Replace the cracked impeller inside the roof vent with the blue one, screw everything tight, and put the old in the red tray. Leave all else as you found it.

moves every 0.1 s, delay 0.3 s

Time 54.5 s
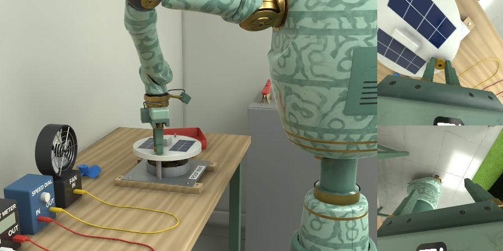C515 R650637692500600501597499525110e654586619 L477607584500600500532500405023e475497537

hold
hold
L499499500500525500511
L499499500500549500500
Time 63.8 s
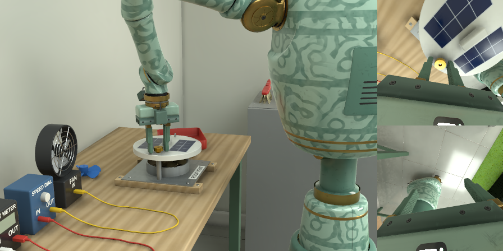C515 R650637692500600501597499525110e654586619 L477606584499600500598501521034e471489547

hold
hold
L500499500500475500466
L500499500500450500500e502503493
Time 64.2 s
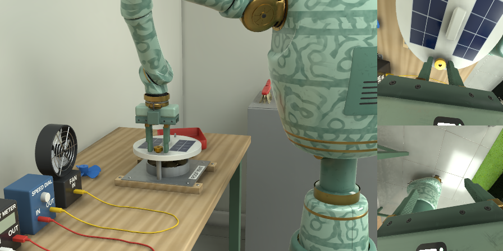C515 R650637692500600501597499525110e654586619 L477606584499600500598501479034e471488549

L500499500500442499500
L500499500500442500500
L500499500500442500500e502504493
L500499500500442500500
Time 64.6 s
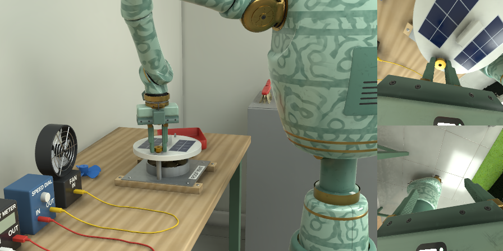C515 R650637692500600501597499525110e654586619 L477606584500600500593500537023e471489547

L500499500500442500500
L500499500500442500500e502503494
L500499500500442500500
L500499500500441500500
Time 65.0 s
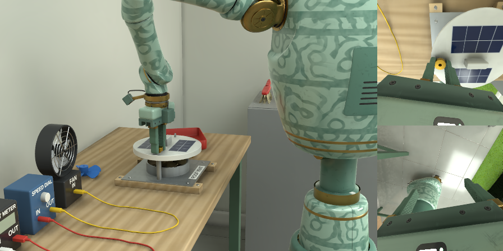C515 R650637692500600501597499525110e654586619 L477606584500600500530500595023e472491545

L500499500500441500500e502504493
L500499500500442500500
L500499500500442500500
L500499500500442500500
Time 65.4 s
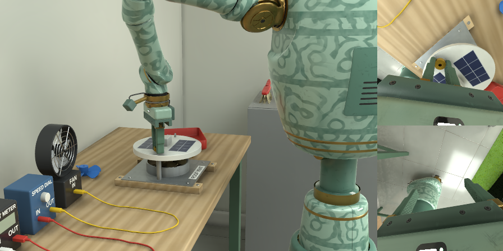C515 R650637692500600501597499525110e654586619 L477606584499600500454500589023e473492543

L500499500500442500500e502503494
L500499500500442500500
L500499500500441500500
L500499500500441500500e503504493
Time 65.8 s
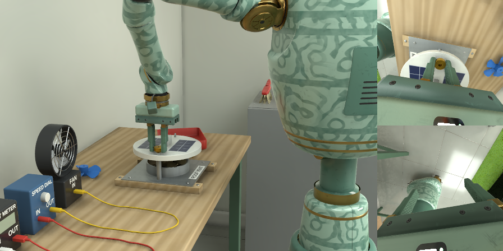C515 R650637692500600501597499525110e654586619 L477606584499600500401499510023e473494541

L500499500500442500500
L500499500500442500500
L500499500501442500500
L500499500501442500500e503504494
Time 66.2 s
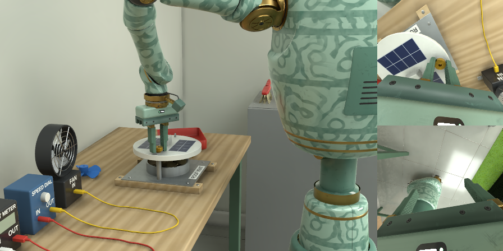C515 R650637692500600501597499525110e654586619 L477606584499600500430499429023e474495539

L500499500500442500500
L500499500500442500500
L500499500500442500500e502503496
L500499500500446500500
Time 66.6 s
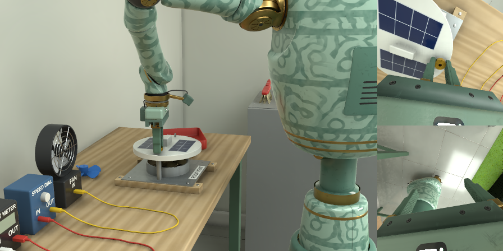C515 R650637692500600501597499525110e654586619 L477606584500600500510500401023e475496537

L500499500501466500500
hold
L500499500500498500500
hold
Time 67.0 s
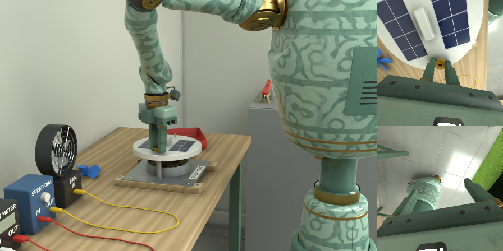C515 R650637692500600501597499525110e654586619 L477606584500600500574500433023e475497536

hold
L500499500500525500511e500499500
L500499500500550500500
L500499500500558500500e499497502
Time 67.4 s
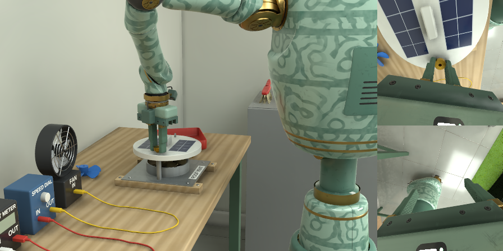C515 R650637692500600501597499525110e654586619 L477606584500600500575500434023e475497536

L501500500500558500500
L500500500500558500500
L500500499500558500500e499497503
L500500499500558500500
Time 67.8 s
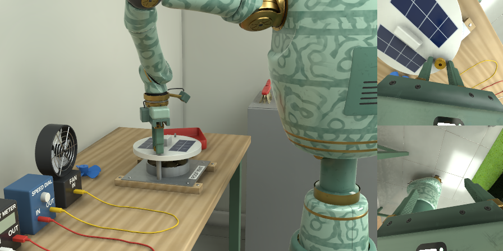C515 R650637692500600501597499525110e654586619 L477606584500600500515500401034e475496537

L500500500500558500500
L501500500500558500500e499499502
L500499500500558500500
L500499500500558500500
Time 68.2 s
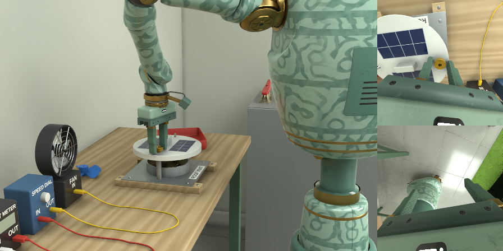C515 R650637692500600501597499525110e654586619 L477606584500600500425500434034e474494539

L500500500500558500500
L500500500500558500500e499498502
L500500500500558500500
L500499499500558500500
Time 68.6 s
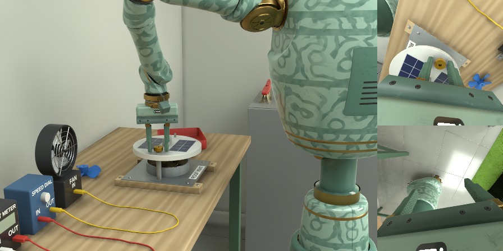C515 R650637692500600501597499525110e654586619 L477606584500600500401500516034e473493541

L500500499500558500500
L500500500501558500500e499497504
L500500500501558500500
L500499500500559500500
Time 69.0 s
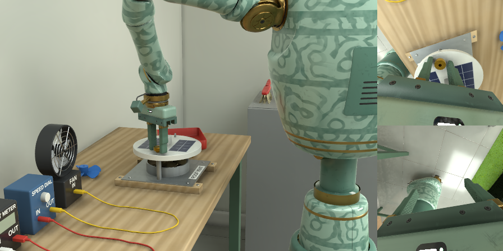C515 R650637692500600501597499525110e654586619 L477606584500600500450500587034e473492543

L501499500500559500500e499498504
L501500500500558500500
L500500500501558500500
L500500499501558500500
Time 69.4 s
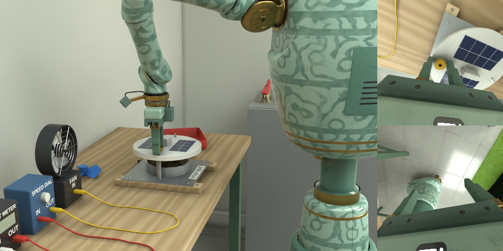C515 R650637692500600501597499525110e654586619 L477606584500600500526500597034e472491545

L500499500500558501500e499497504
L500499500500558500500
L500500500500554500500
L500500500500533500500
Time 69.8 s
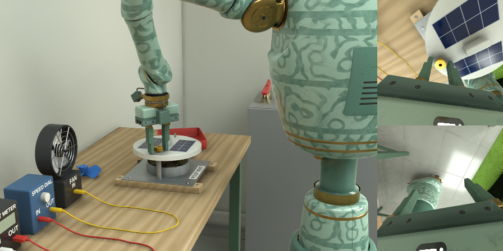C515 R650637692500600501597499525110e654586619 L477606584500600500591500541034e472489547

L501500500500512500500
hold
hold
L500499500500474500466e501502495
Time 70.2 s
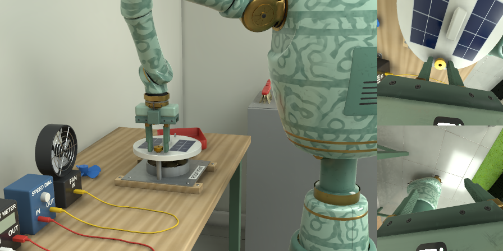C515 R650637692500600501597499525110e654586619 L477606584500600500598500480034e471488550

L500499500500450500500
L500499500500443500500e502504492
L500499500500442500500
L500499500500441500500
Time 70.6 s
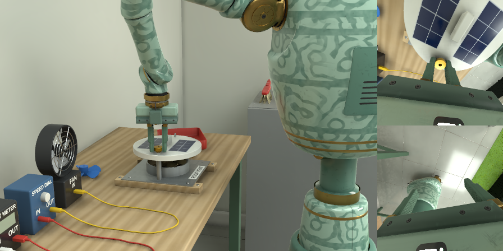C515 R650637692500600501597499525110e654586619 L477606584500600500599500516023e471489548

L500499500500442500500e502503493
L500499500500442500500
L500499500500442500500
L500499500500442500500e502503494
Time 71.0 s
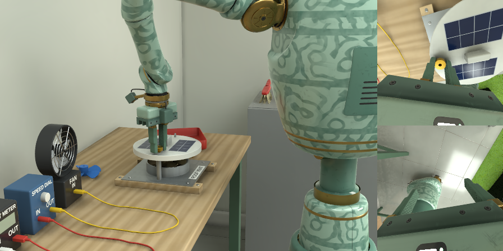C515 R650637692500600501597499525110e654586619 L477606584500600500559500581023e472490546

L500499500500441500500
L500499500500442500500
L500499500500442500500e502503494
L500499500500442500500
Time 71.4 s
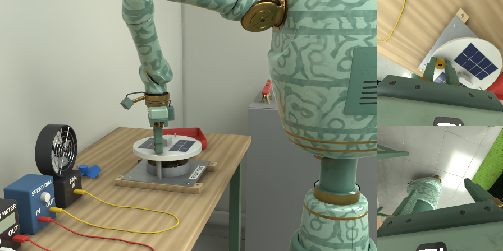C515 R650637692500600501597499525110e654586619 L477606584500600500464500593023e473492543

L500499500500442500500
L500499500500442500500e502503495
L500499500500442500500
L500499500500442500500
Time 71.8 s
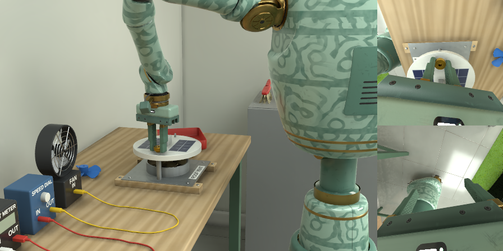C515 R650637692500600501597499525110e654586619 L477606584499600500409499542023e473493541

L500499499500441499500e503504493
L500499500500442499500
L500499500500442500500
L500499500500442500500
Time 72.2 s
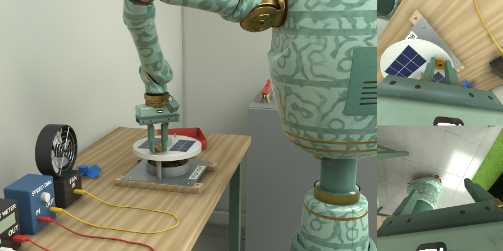C515 R650637692500600501597499525110e654586619 L477606584500600500416500446023e474495539

L500499500500442500500e502503495
L500499500500442500500
L500499500500442500500e503505493
L500499500500442500500
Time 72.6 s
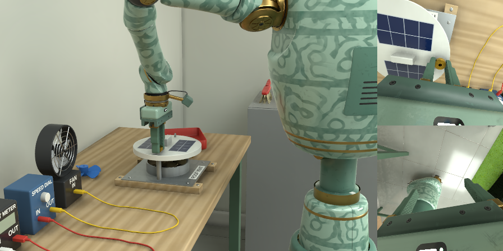C515 R650637692500600501597499525110e654586619 L477606584500600500477500403023e474495538

L500499500500445500500
L500499500500466500500
hold
hold
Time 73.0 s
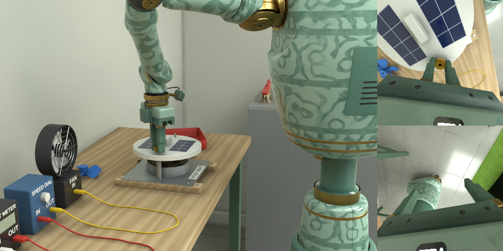C515 R650637692500600501597499525110e654586619 L477606584500600500560500420023e475497536

L500499500500500500500
hold
L500499500500504500511
L500499500500524500500
L500500500500547500500e499497501
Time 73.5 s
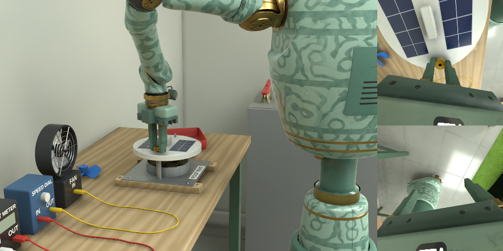C515 R650637692500600501597499525110e654586619 L477606584500600500575500434023e476497536

L501500500500557500500
L501500500500558500500e499498502
L500500500500558500500
L500500500500558500500
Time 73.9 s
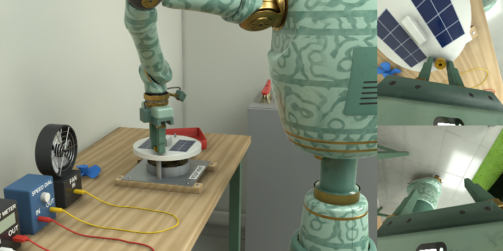C515 R650637692500600501597499525110e654586619 L476606584499600500536500407034e475497536

L500500499500559500500e499497503
L500499500500559500500
L500499500500558500500
L501500500500558500500e499499502
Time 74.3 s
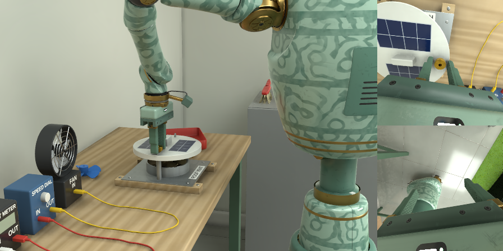C515 R650637692500600501597499525110e654586619 L477606584500600500441500419034e474495538

L500500500500558500500
L500499499500558500500
L500500499500558500500
L500500500500558500500e498497505
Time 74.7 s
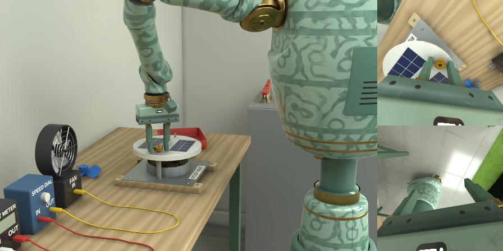C515 R650637692500600501597499525110e654586619 L477606584500600500401500484034e474494539

L500500500500559500500
L500499500500559500500e499498503
L500499500501558500500
L501500500501558500500
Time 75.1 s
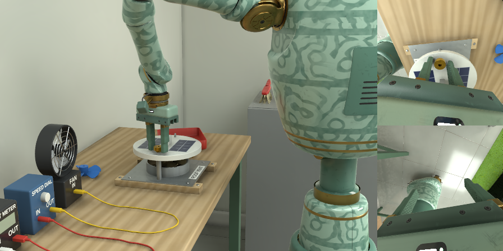C515 R650637692500600501597499525110e654586619 L477606584500600500433500575034e473492542

L500500500500558501500
L500500500500558501500e499498503
L500500500500558500500
L500499499500555500500
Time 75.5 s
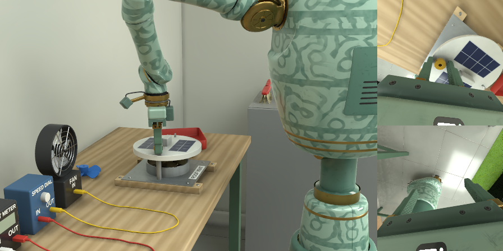C515 R650637692500600501597499525110e654586619 L477606584500600500505500600034e473491544

L500499499500534500500
hold
L500500500500501500500
hold
